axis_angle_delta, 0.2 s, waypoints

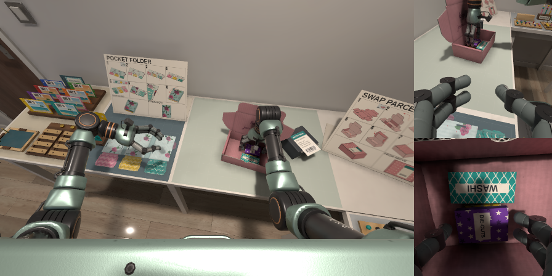R 538 -216 839, 0 0 -100, 32 95 0, 80, tips 0 -49 146, 12 48 147, -12 48 147. L 486 191 976, 0 -89 -46, -100 -1 1, 31, tips 0 25 145, 12 -24 146, -12 -23 146. Base. Head 0 56. Camera 123 1 1545, 56 0 -83, 0 -100 0

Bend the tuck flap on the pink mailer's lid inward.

right position: 0.1 -0.2 2.7; rotation: -0.02 0.10 -0.99 0.2; gripper: 8.0; thumb: 0.0 0.0 0.0; index: 0.0 0.0 0.0; middle: 0.0 0.0 0.0
left position: 4.4 -0.4 1.4; rotation: -0.43 0.58 0.70 3.6; gripper: 2.2; thumb: 0.0 -0.7 -0.2; index: 0.0 0.5 -0.1; middle: 0.0 0.6 -0.1
base: 0.0 0.0 0.0
